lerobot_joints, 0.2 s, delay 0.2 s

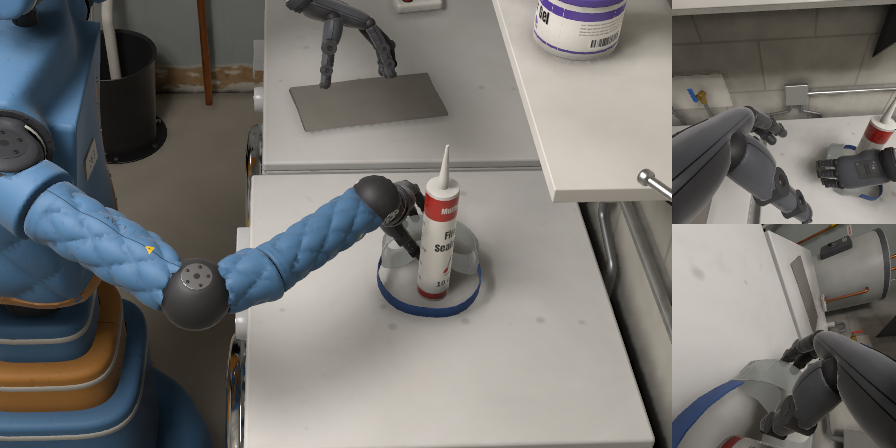R joints 81 36 -74 79 96 -49 -74, 663 -133 48, 53 6 -85, -12 99 0, 68, tips 17 4 124, 27 89 125, 6 89 125, -16 89 121. L joints 110 30 -82 107 63 -75 108, 577 14 260, 14 -53 -84, -97 -26 0, 90, tips 17 6 124, 28 -99 125, 6 -100 125, -17 -100 121. Torso joints 296. Camera 471 -1382 1194, 4 74 -67, 100 -4 1
{"right_j1.pos": 81.3, "right_j2.pos": 36.3, "right_j3.pos": -74.4, "right_j4.pos": 79.1, "right_j5.pos": 96.1, "right_j6.pos": -49.2, "right_j7.pos": -74.3, "right_grip.pos": 71, "right_thumb_x.pos": 16.6, "right_thumb_y.pos": 4.3, "right_thumb_z.pos": 123.8, "right_index_x.pos": 27.4, "right_index_y.pos": 88.7, "right_index_z.pos": 125.0, "right_middle_x.pos": 5.6, "right_middle_y.pos": 88.5, "right_middle_z.pos": 124.9, "right_ring_x.pos": -16.4, "right_ring_y.pos": 89.1, "right_ring_z.pos": 121.2, "left_j1.pos": 110.4, "left_j2.pos": 29.5, "left_j3.pos": -82.0, "left_j4.pos": 107.0, "left_j5.pos": 63.4, "left_j6.pos": -74.8, "left_j7.pos": 108.0, "left_grip.pos": 94, "left_thumb_x.pos": 16.9, "left_thumb_y.pos": 6.3, "left_thumb_z.pos": 123.9, "left_index_x.pos": 28.4, "left_index_y.pos": -99.5, "left_index_z.pos": 125.1, "left_middle_x.pos": 5.6, "left_middle_y.pos": -100.5, "left_middle_z.pos": 124.9, "left_ring_x.pos": -17.3, "left_ring_y.pos": -99.9, "left_ring_z.pos": 121.4, "t1.pos": 295.7}

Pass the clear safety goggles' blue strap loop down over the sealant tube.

{"right_j1.pos": 85.0, "right_j2.pos": 37.6, "right_j3.pos": -75.9, "right_j4.pos": 82.1, "right_j5.pos": 96.8, "right_j6.pos": -50.1, "right_j7.pos": -70.9, "right_grip.pos": 70, "right_thumb_x.pos": 16.4, "right_thumb_y.pos": 3.9, "right_thumb_z.pos": 123.9, "right_index_x.pos": 27.2, "right_index_y.pos": 89.0, "right_index_z.pos": 124.9, "right_middle_x.pos": 5.6, "right_middle_y.pos": 88.7, "right_middle_z.pos": 125.0, "right_ring_x.pos": -16.2, "right_ring_y.pos": 89.3, "right_ring_z.pos": 121.2, "left_j1.pos": 110.5, "left_j2.pos": 29.5, "left_j3.pos": -81.9, "left_j4.pos": 107.0, "left_j5.pos": 63.5, "left_j6.pos": -74.9, "left_j7.pos": 108.0, "left_grip.pos": 94, "left_thumb_x.pos": 17.0, "left_thumb_y.pos": 6.4, "left_thumb_z.pos": 123.9, "left_index_x.pos": 28.3, "left_index_y.pos": -99.5, "left_index_z.pos": 125.1, "left_middle_x.pos": 5.6, "left_middle_y.pos": -100.0, "left_middle_z.pos": 125.2, "left_ring_x.pos": -17.2, "left_ring_y.pos": -99.2, "left_ring_z.pos": 121.3, "t1.pos": 295.1}
